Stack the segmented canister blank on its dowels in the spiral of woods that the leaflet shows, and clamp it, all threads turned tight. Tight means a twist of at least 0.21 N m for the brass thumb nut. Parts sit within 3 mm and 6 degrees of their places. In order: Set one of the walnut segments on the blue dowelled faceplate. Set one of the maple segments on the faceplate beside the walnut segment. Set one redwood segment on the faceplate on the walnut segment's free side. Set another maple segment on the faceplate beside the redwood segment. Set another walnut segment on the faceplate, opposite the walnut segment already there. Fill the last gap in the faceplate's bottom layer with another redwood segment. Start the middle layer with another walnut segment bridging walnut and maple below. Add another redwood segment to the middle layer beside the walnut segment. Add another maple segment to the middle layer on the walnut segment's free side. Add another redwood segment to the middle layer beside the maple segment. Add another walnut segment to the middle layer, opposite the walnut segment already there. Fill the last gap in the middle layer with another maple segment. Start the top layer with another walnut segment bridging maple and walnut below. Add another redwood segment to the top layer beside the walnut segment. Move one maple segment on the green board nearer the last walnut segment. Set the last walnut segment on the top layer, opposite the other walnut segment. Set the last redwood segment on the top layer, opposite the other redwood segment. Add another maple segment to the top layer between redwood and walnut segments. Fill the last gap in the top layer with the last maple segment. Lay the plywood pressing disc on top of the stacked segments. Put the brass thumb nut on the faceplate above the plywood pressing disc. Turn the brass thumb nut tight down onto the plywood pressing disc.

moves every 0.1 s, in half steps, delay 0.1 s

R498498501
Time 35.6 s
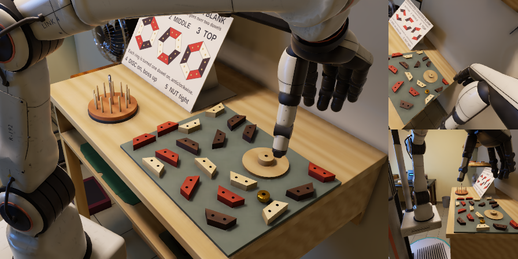C534 R544587390500600500551500586136t521485675i530648677m506649678r482650673l460647646e438552391

hold
Ri501500500m501500500r500485502l500497502
Ri503500500m502500500r501441491l502469509
Rm503500500r502417458l509424494
Ri502501500r503433425l510416454
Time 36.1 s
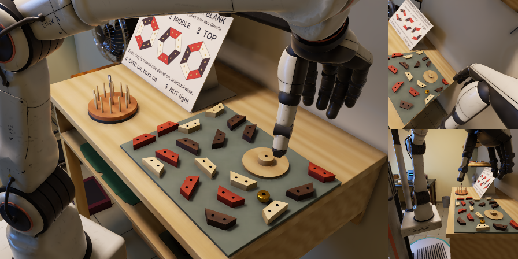C534 R544587390500600500551500586136t521485675i532648677m507649678r483604669l462623654e438552391

Rr502472437l506449436
Rr501496469l501488453
Rr501500493l500502480
Rr500500497l501500495
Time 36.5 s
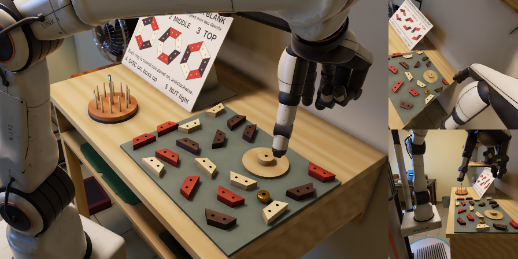C534 R544587390500600500551500586136t521484675i533648677m509649678r485557596l469554590e438552391

R498494501r500500498l501500497
R498480501e500482500
R498464501e500464500
R500452500l500501499e500456500
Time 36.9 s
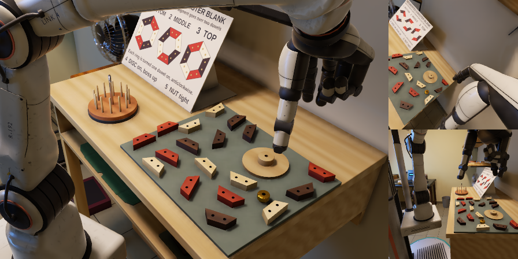C534 R544582390500600500551500586136t521484675i533648677m509649678r486557594l470555586e438548390

R500450500e502458499
R497454500e500458500
R497460500e498458501
R498472501e496460501
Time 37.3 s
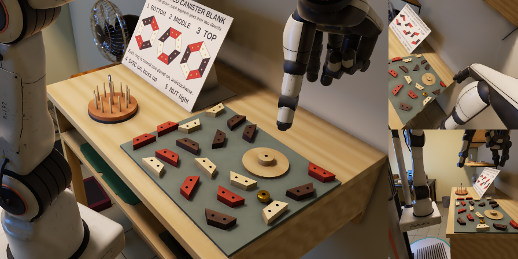C534 R544572389500600500551500586136t521484675i533648677m509649678r486557594l469556585e438539390

hold
hold
hold
hold
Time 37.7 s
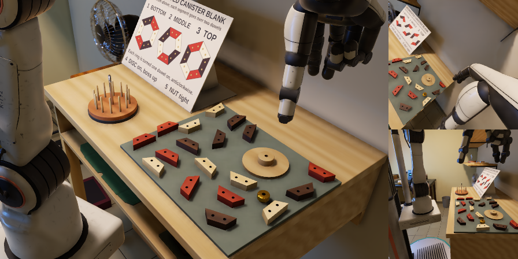C534 R544571390500600500551500586136t521484675i533648677m509649678r486557594l469556585e438536391

hold
R490526504501498502500t500504501i501495501m500496500
R480554507503496503500t500510502i501490501m500490500
R471574509502496506500t500512501i500490500m500488500
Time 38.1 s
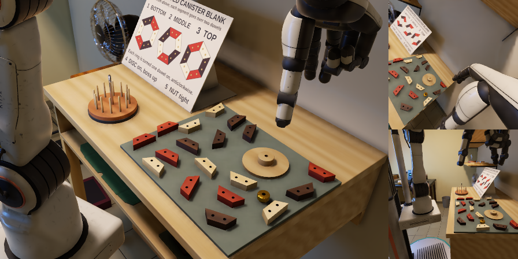C534 R542577390499600501550499587132t521489676i534640680m509644678r486557594l469556585e436536391

R467584510502496506500t500512500m500488500
R465592512502494506500t500510500i500493499m500488500
R467592510502494506500t500511500i500490500m500488500
R467594510502494506500t500512500i500489500m500488500
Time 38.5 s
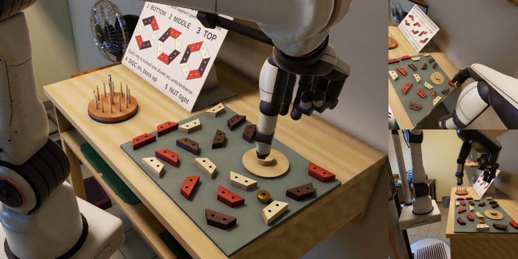C534 R535597392495600503546500589103t522504677i533629678m509628678r486557594l469556585e431535393

R465594512504494507500t500510500i500489500m500488500
R465594512504494507500t500510500i500489500m500488500
R465594512502494506500t500509500i500489500m500488500
R465594512502494506500t500509500i500488500m500488500
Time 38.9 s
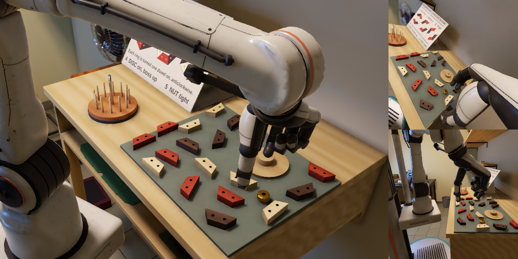C534 R528615395490599505543500590077t522516677i533616678m509614678r486557594l469556585e430535393

R467592510502494506500t500509500i500488500m500488500
R471586509502494506500t500509500i500487500m500490500
R475576508503496503500t500510500i500494500m500495500
R484562506501498502500t500499500i500499500m500499500
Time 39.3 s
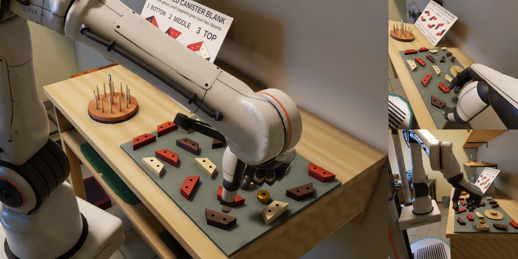C534 R521637397485599506538500592048t522529677i533599678m509599678r486557594l469556585e433535392

R491546502t500506499i500495499m500495499r500500498l501500498
R497524503t500502500i500497500m500499500r500501500l501500500
Rt500505500r500500501
Rt500504500i500498500m500499500r500500501l501500500
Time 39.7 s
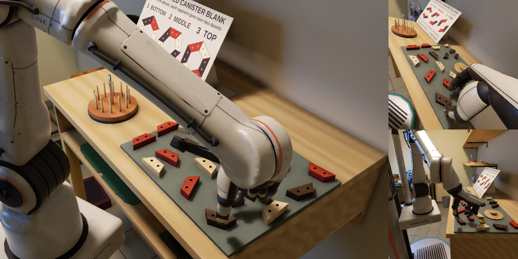C534 R520644398485599506538500592043t522533677i533597678m509596678r486557593l470556584e435536391

Rt501512497i500494498m500495498r500500496l500500497
Rt500501500i500501500m500501500r500500499l500500499
Rr500500501l500500501
hold
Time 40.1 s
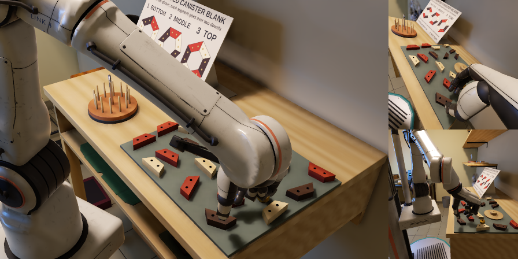C534 R520644398485599506538500592038t522537676i533596678m509597677r486557593l470556584e435536392

hold
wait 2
R499506498t500502500i500499500
R499512498t500506499i500497499m500498499r500500499l500500499
R497516500t500502500i500497500m500498500r500500501l501500500
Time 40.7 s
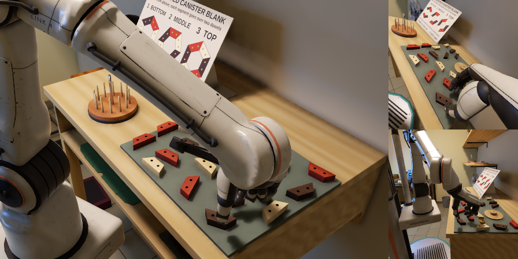C534 R520645397485599506538500592037t522538676i533596678m509597677r486557593l470556585e435536391

R497514500500498500500t500503500i500498500r500501500
Rt500508498i500496499m500497499r500501497l501500497
Rt499500500i500499500m501500500r499500500l500499500
Rt500497501i500501501m500499501r500499501l500500501
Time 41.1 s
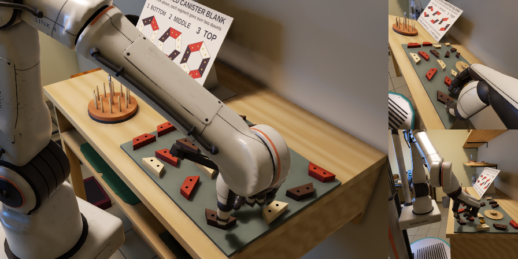C534 R520647397485599506537500593028t522544675i533592677m509594677r486557592l470555583e437536391

Ri500502501m500500501
hold
Rt500499500
R500502500
R500506500
R498510501
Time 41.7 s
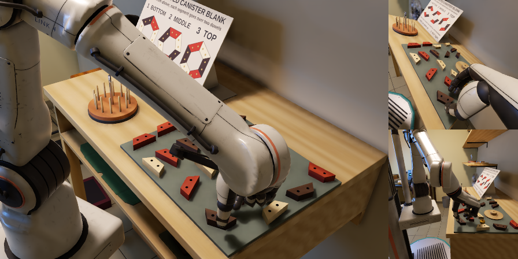C534 R520647397485599506537500593034t521539677i533594678m509594678r486557594l470556585e437536391

R497510500500502500500
R497510500
R498508501
R498508501
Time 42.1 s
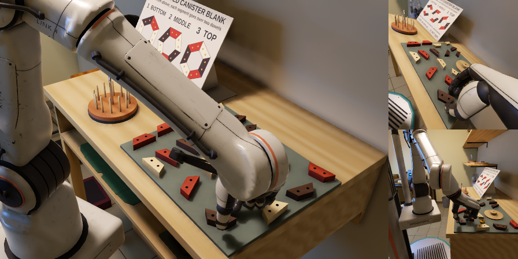C534 R519650397485599506538500592034t521539677i533594678m509594678r486557594l470556585e438536390

R500508500
R500510500
R498510501
R498508501
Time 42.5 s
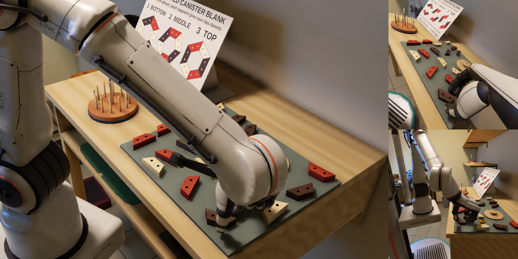C534 R520652397485599506538500592034t521539677i533594678m509594678r486557594l470556585e439536390

R500508500
R500508500
R498508501
R498508501
